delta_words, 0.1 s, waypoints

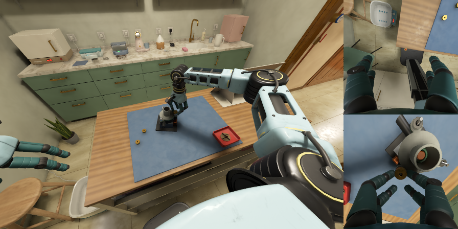R 36 466 477, 0 100 0, -72 -1 69, 21, tips 19 -18 132, 19 19 132, -19 16 131, -19 -16 131. L -329 287 82, 0 100 0, 88 0 47, 112, tips 19 66 131, 19 -66 131, -19 -66 131, -19 66 131. Base. Head -28 47. Camera 583, 0 73 69, 100 0 0

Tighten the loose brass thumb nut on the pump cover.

R right 2 down 1 near 3 cw 11 close 16t500504498i500489496m500493497r500508497 L right 0 tipaway 0 B500500500 E501500
